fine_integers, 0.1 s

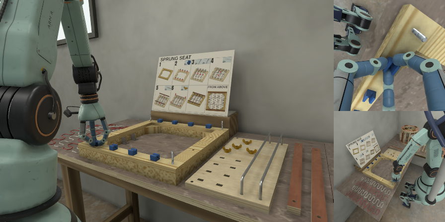R 250 175 44, 3 0 -100, 100 -1 3, 13, tips 0 -11 142, 15 6 144, -15 7 144. Base. Camera -200 -458 283, 81 56 -18, 56 -83 -4
25034,17506,4421,22183,21870,356,1326,0,-1106,14209,1494,605,14391,-1525,685,14400,0,0,0

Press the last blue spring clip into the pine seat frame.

25110,17513,3493,22172,21883,335,1201,0,735,13157,-1515,-840,12216,1466,-844,12232,23,4,-2
